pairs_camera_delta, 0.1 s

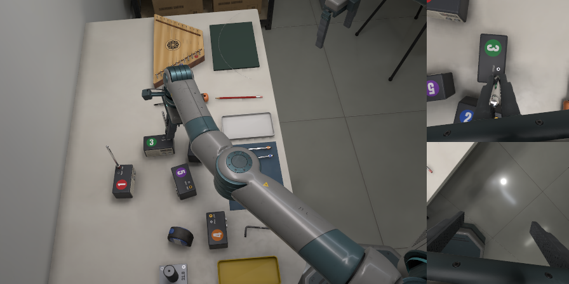R 400 -361 1253, 4 51 86, 77 -57 30, 128. L -144 -30 1248, -18 56 81, -31 -81 49, 9. Camera 1126, -4 -51 -86

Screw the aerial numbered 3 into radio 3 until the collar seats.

R: position x=+0 y=+0 z=+0 rotation rx=+0.1 ry=+0.0 rz=+0.0 | L: position x=+1 y=+7 z=+1 rotation rx=+1.3 ry=+13.7 rz=+22.5 grip=-9
